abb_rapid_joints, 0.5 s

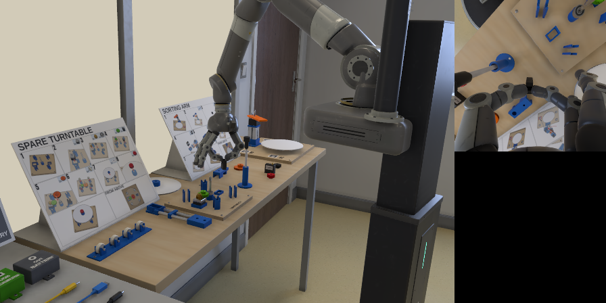R joints -7 49 -11 104 10 43 -89, 564 0 897, -11 7 -99, 52 85 1, 6, tips 0 -17 158, 30 95 176, 0 12 160, -30 95 176. Torso joints 883. Base. Camera -430 1189 1356, 61 -75 -27, -77 -64 3
MoveAbsJ [-7.0,48.7,-11.4,103.6,10.4,42.7,-89.0], vmax, fine, tool0;
g_MoveTo 6.4;
Set_thumb [0.0,-17.5,158.1];
Set_index [30.3,94.6,176.0];
Set_middle [0.0,12.3,160.3];
Set_ring [-30.3,95.0,176.4];
Set_torso [883.5];
Set_base [0.0,0.0,0.0];

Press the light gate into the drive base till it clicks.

MoveAbsJ [-19.5,44.4,-14.0,113.3,24.6,36.3,-67.6], vmax, fine, tool0;
g_MoveTo 0.0;
Set_thumb [0.0,-9.5,153.1];
Set_index [30.3,94.2,176.2];
Set_middle [0.0,-0.8,152.3];
Set_ring [-30.3,94.6,176.6];
